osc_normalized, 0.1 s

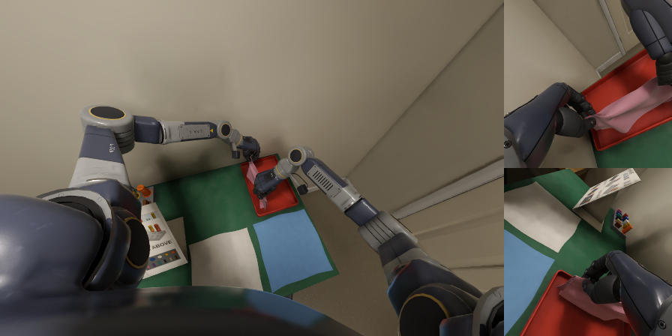R 405 26 114, 0 0 -100, -45 89 0, 0, tips 17 51 120, 22 62 126, 4 58 125, -13 53 122, -28 55 109. L 562 117 130, 0 0 -100, -53 85 0, 1, tips 16 -41 124, 22 -56 126, 4 -56 126, -12 -49 121, -28 -51 109. Base. Head 12 56. Camera 104 15 755, 54 12 -83, 21 -98 0

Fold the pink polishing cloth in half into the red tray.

[-0.005, 0.020, -0.005, 0.000, 0.000, 0.000, 1.00, 0.000, 0.000, 0.000, 0.000, 0.000, 0.000, 0.000, 0.000, 0.000, 0.000, 0.000, 0.000, 0.000, 0.000, 0.000, 0.000, 0.000, 0.000, 0.000, 0.000, 0.000, 1.00, 0.000, 0.000, 0.000, 0.000, 0.000, 0.000, 0.000, 0.000, 0.000, 0.000, 0.000, 0.000, 0.000, 0.000, 0.000, 0.000, 0.000, 0.000, 0.000, 0.000]
